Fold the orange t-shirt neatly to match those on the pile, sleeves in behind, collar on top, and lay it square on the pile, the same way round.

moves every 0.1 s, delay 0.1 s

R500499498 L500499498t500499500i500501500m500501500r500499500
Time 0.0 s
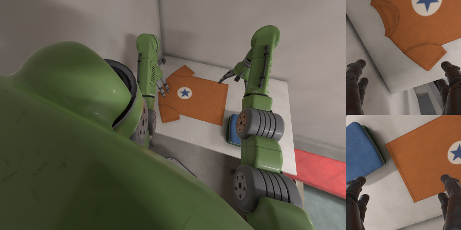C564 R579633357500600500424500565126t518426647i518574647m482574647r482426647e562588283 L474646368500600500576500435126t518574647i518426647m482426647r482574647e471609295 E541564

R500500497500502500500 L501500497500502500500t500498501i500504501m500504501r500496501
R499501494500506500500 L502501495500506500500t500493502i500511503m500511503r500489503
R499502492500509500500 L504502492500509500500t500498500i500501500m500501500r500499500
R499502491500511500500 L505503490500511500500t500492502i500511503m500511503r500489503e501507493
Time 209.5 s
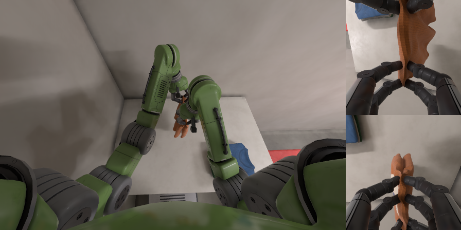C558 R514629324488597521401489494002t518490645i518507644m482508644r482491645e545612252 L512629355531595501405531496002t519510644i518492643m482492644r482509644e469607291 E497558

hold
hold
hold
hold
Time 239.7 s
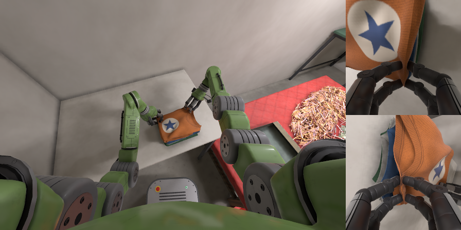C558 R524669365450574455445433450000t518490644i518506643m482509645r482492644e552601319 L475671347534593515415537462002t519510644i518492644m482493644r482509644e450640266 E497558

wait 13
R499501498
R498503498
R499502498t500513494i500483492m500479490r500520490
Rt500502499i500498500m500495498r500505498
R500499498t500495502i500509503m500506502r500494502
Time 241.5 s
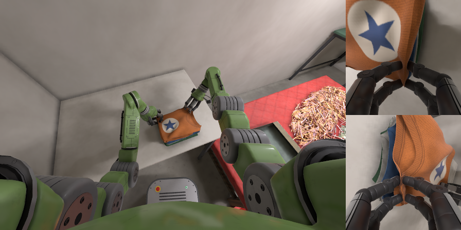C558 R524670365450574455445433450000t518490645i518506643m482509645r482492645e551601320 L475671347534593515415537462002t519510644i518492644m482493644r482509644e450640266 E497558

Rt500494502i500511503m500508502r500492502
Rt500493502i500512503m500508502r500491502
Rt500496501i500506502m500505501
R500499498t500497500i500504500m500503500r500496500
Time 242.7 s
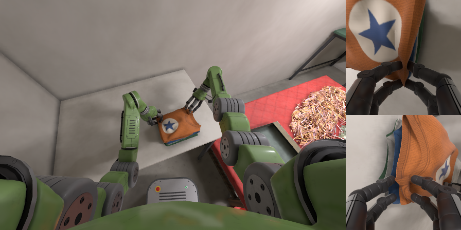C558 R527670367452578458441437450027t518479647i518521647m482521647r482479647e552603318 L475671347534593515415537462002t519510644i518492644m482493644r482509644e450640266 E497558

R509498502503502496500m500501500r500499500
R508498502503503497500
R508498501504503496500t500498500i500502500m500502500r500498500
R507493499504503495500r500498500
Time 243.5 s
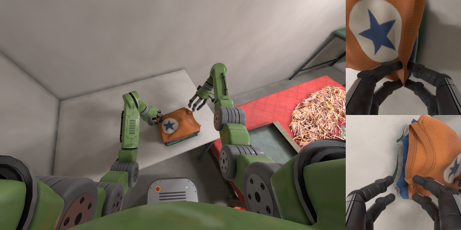C558 R534665368462588473428453449032t518476647i518524647m482524647r482476647e552607306 L475671347534593515415537462002t519510644i518492644m482493644r482509644e450640266 E497558

R506478493505505491500t500498500
R505481494505505492500t500497500i500503500m500503500r500497500e496492485 Le500501501
R504484495504504493500e497491488
R503491496502502496500e498493494 Le500499501
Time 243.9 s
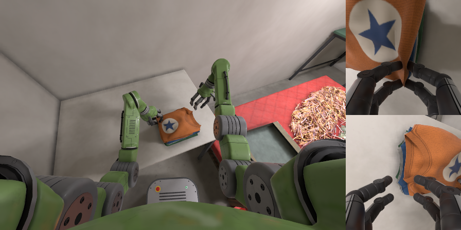C558 R537657366471594483419467452038t518473647i518527647m482527647r482473647e550606299 L475671347534593515415537462002t519510644i518492644m482493644r482509644e450640266 E497558

R501496498
hold
hold
hold
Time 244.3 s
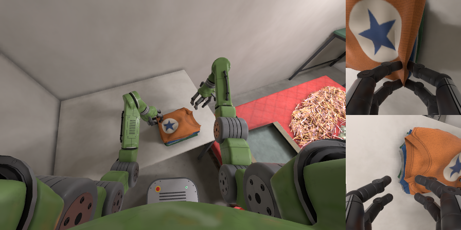C558 R537656365473595484418469452040t518472647i518528647m482528647r482472647e550605298 L475671347534593515415537462002t519510644i518492644m482493644r482509644e450641266 E497558

L499500498501500497500r500474485
L498500498502500495500t500487494i500518491m500517491r500481490
L496501497502500495500t500500499i500502499m500501499r500497498
L494500497502500497500t500506502i500492503m500491503r500507502
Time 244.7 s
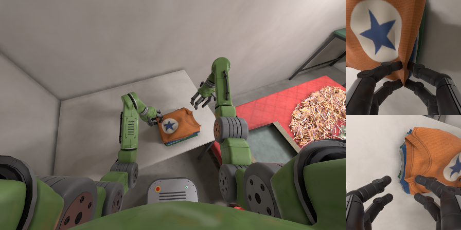C558 R537656365473595484418469452040t518472647i518528647m482528647r482472647e550605298 L474671347538591516417541463003t519510644i518492644m482492644r482509644e449642264 E497558

L493500497502500498500t500512503i500486503m500485503r500514503
L494500497501500498500t500508502i500489503m500488503r500511503
L493500496501500498500t500509501i500489501m500490501r500511501
L493499496501500498500t500501500i500497500m500498500r500502500
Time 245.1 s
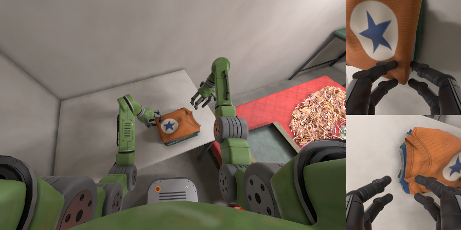C558 R537656365473595484418469452040t518472647i518528647m482528647r482472647e550605298 L472671346541589518418545463023t519520647i518481647m482481647r482519647e449642263 E497558

L493496496t500504500i500496500m500496500r500504500
L493493497500500501500t500501500i500499500m500498500r500502500
L493491497499500502500t500503500i500497500m500496500r500504500
L493491496499500503500i500498500m500498500r500502500
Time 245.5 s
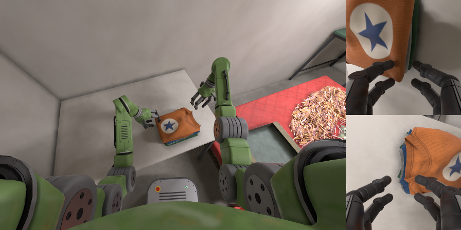C558 R538656365473595484418469452040t518472647i518528647m482528647r482472647e550605298 L469670345542589519419546464032t519524647i518476647m482476647r482524647e448642262 E497558

L493489495498500503500t500504500i500496500m500496500r500504500
L493487495498500504500t500502500i500498500m500499500r500502500
L491484494497500506500t500505500i500495500m500495500r500505500
L490481492497500507500t500501500i500498500m500498500r500502500
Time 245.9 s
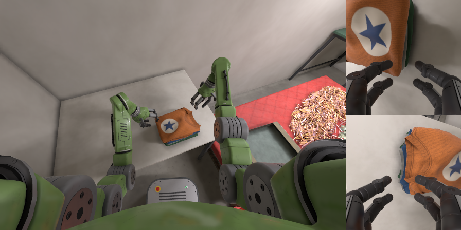C558 R537656365473595484418469452040t518472647i518528647m482528647r482472647e550605298 L466666344538591517417541463039t519527647i518473647m482473647r482527647e447641263 E497558

L490479492497500507500t500505500i500495500m500494500r500505500
L490478492496500507500t500501500i500498500m500498500r500502500
L490478492496500508500t500506500i500494500m500494500r500506500
L490479492496501507500t500501500i500498500m500499500r500502500
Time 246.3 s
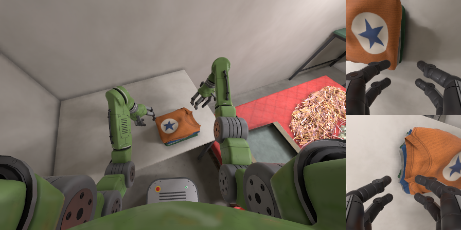C558 R537656365473595484418469452040t518472647i518528647m482528647r482472647e550605298 L462658341529595513414531461047t519531647i518469647m482469647r482531647e448636265 E497558

L491482493497501506500t500506500i500494500m500494500r500506500
L492485495498500505500
L496491497
L499496498
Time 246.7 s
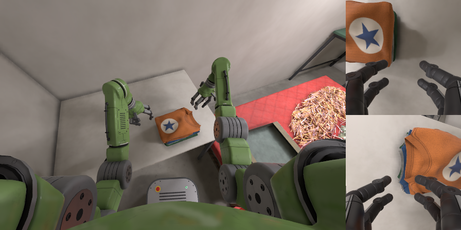C558 R537656365473595484418469452040t518472647i518528647m482528647r482472647e550605299 L457650338520598508411521460058t519537647i518463647m482463647r482537647e448622264 E497558

hold
hold
R493500492502497498500t500499500i500502500m500502500r500498500
R487501484503494497500t500498500
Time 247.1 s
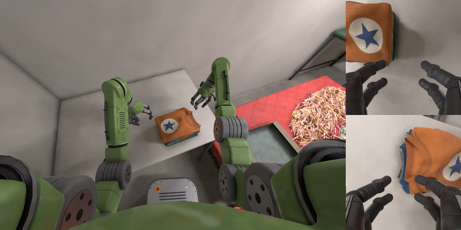C558 R537656365473595484418469452040t518472647i518528647m482528647r482472647e550605298 L457650338519598508411521460059t519538647i518463647m482462647r482537647e448622263 E497558

R481501478504491496500t500497500i500503500m500503500r500497500
R478501476505489495500t500498500
R475502473505488494500t500497500i500503500m500503500r500497500
R474503471505487494500t500498500e487507471 Le500501501
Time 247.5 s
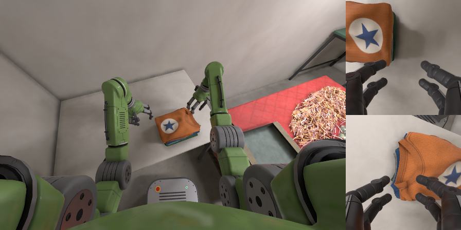C558 R531657358481597488423477441045t518469647i518530647m482530647r482470647e546609290 L457650338519598508411521460059t519538647i518463647m482462647r482537647e448622263 E497558

R473503471505487494500t500497500i500504500m500504500r500496500
R473502471506487494500i500502500m500502500r500498500
R475503472505487494500t500497500i500504500m500504500r500496500
R477503474505488494500i500502500m500502500r500498500
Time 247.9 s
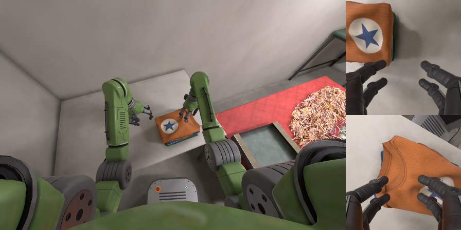C558 R520658346492599494433490426051t518466647i518534647m482533647r482466647e541614277 L457650338519598508411521460059t519538647i518463647m482462647r482537647e448623264 E497558

R480502478504490495500t500496500i500504500m500504500r500496500
R484503481503492497500
R489508487
R493515492
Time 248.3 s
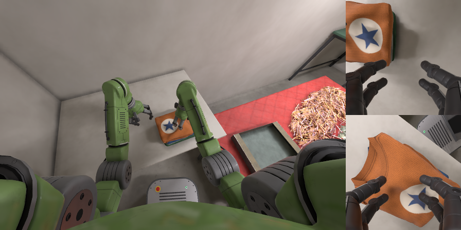C558 R511660337500600500446500416059t518462647i518537647m482537647r482463647e539618267 L457650338519598508411521460059t519538647i518463647m482462647r482537647e448623264 E497558

R495518495500500500500
R496518495
R498514496
R500510497
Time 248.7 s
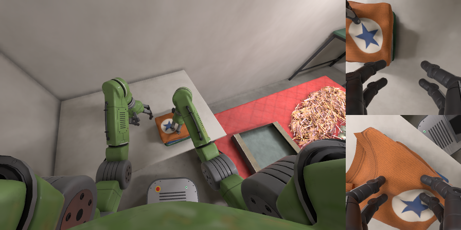C558 R509667335500600500446500416060t518462647i518538647m482538647r482462647e539622266 L457650338519598508411521460059t519538647i518463647m482462647r482537647e448623264 E497558

R501508498
R502508498
R502505498
R503502497
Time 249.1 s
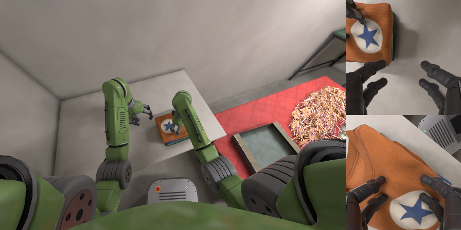C558 R509670334500600500446500416060t518462647i518538647m482538647r482462647e540623265 L457650338519598508411521460059t519538647i518463647m482462647r482537647e448623264 E497558

R504501497
R504501497
R503500497r500499500
R503499497
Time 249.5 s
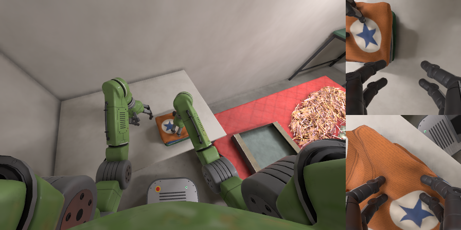C558 R510671334500600500446500416060t518462647i518538647m482538647r482463647e541623264 L457650338519598508411521460059t519538647i518463647m482462647r482537647e448623264 E497558

R503492498
R502485498r500499500
R501481499
R501481500t500498500i500503500m500503500r500497500
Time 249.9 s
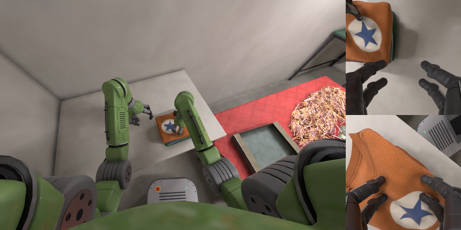C558 R511668333500600500446500416060t518462647i518538647m482538647r482462647e541622263 L457650338519598508411521460059t519538647i518463647m482462647r482537647e448623264 E497558

R507484503498503501500r500498500
R513488507497505502500t500498500r500498500
R519488512496507503500t500496500i500504500m500504500r500497500
R523487514496509504500t500497500i500502500m500503500
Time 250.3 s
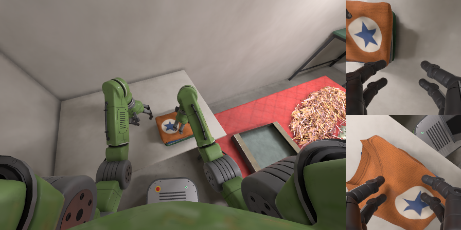C558 R514662335498600498443498418064t518460647i518540647m482540647r482460647e541618266 L457650338519598508411521460059t519538647i518463647m482462647r482537647e448623264 E497558

R525485515496511504500t500495500i500505500m500505500r500495500
R526484516496511504500t500498500i500503500m500502500r500497500
R527483517495511505500t500495500i500505500m500505500r500495500
R527484516495511505500t500497500i500503500m500503500r500497500
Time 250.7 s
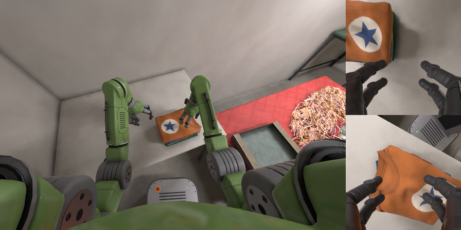C558 R525655342491599492431488429073t518456647i518544647m482544647r482456647e544610274 L457650338519598508411521460059t519538647i518463647m482462647r482537647e448623264 E497558

R526485515496511504500t500494500i500506500m500506500r500494500
R524486514496510503500t500498500i500503500m500503500r500497500
R521487512497508503500t500495500i500506500m500506500r500494500
R517489510498506503500
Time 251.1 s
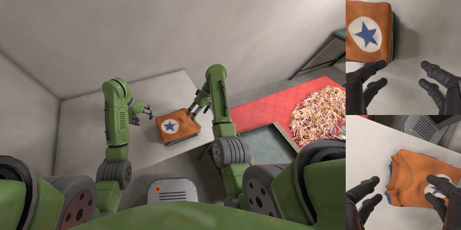C558 R535649348483598487422478441083t518451647i518549647m482549647r482451647e548602281 L457650338519598508411521460059t519538647i518463647m482462647r482537647e448623264 E497558

R510493505499504502500
hold
hold
hold
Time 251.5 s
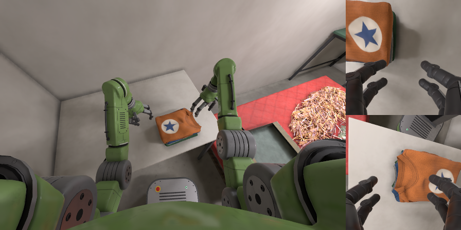C558 R539647350480597486420475446090t518447647i518553647m482553647r482447647e549600283 L457650338519598508411521460059t519538647i518463647m482462647r482537647e448623263 E497558

R504497500501501500500t500498500i500502500m500502500r500498500 L493498500502500501500t500504500i500496500m500496500r500504500
R510493501503502500500 L487497501503500501500t500502500i500497500m500498500r500502500
R515490501504503500500t500497500i500503500m500503500r500497500 L482496501504500501500t500506500i500493500m500493500r500507500
R517489500504503500500 L479496501504500501500t500502500i500498500m500498500r500502500
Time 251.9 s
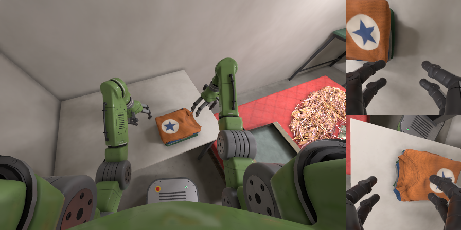C558 R541645351479597489419477446093t518446647i518554647m482554647r482446647e550600282 L454649338518598511411521460064t519540647i518460647m482460647r482540647e447623263 E497558

R519487501505504501500t500497500i500503500m500503500r500497500e507503498 L476495501505500502500t500507500i500493500m500493500r500507500
R520486501505504501500 L475494502506500502500t500503500i500497500m500497500r500503500
R521486502505504500500t500496500i500504500m500504500r500496500 L474494502506500502500t500508500i500492500m500492500r500508500
R521485502505504500500t500498500i500502500m500502500r500498500 L474493503506500502500t500503499i500497499m500497499r500503499
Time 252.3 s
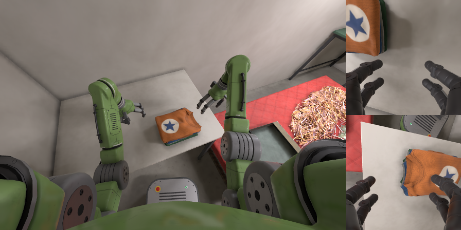C558 R548640352478597496417479449098t518443647i518557647m482557647r482443647e552600281 L445647339517597517410522462075t519546647i518455647m482455647r482545647e446623262 E497558

R520488501505504501500t500497500i500504500m500504500r500496500 L475495502506500502500t500507499i500493499m500492499r500508499
R518488501504503501500i500502500m500502500r500498500 L478495502505500501500t500502500i500497500m500497500r500503500
R516489501504503500500t500496500i500504500m500504500r500496500 L481495501504500501500t500507500i500492500m500492500r500508500
R513491501503502500500m500503499e505503501 L484496501503500501500t500506500i500493500m500494500r500507500
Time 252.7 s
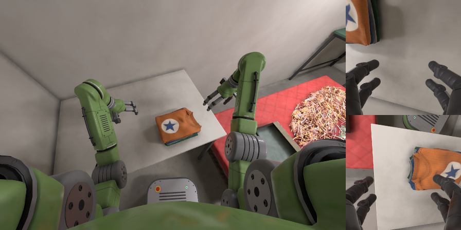C558 R558634354477597505414482453105t518439647i518561647m482561647r482439647e556598280 L434644341515596525410524464088t519552647i518448647m482448647r482552647e443625263 E497558

R507495500502501500500m500502499 L491498500502500501500m500495500
L497499500501500501500
Lr500501500
hold
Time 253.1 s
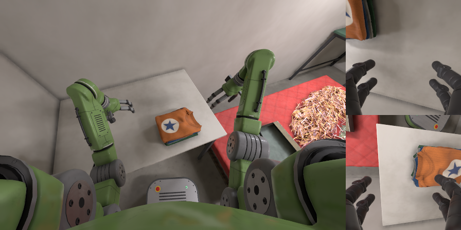C558 R560631354477597507413483454110t518436647i518563647m482563647r482437647e556599280 L430643342514595528409523465100t519558647i518442647m482443647r482558647e442625263 E497558

hold
hold
hold
hold
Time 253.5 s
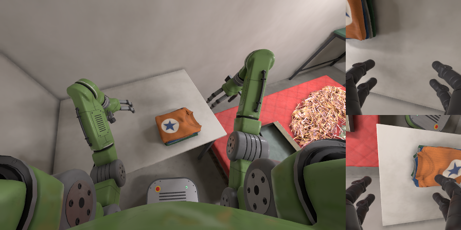C558 R560631354477597507413483453110t518436647i518563647m482563647r482437647e556599280 L431643342514595528409523465100t519558646i518442647m482442647r482558647e442625263 E497558

hold
hold
hold
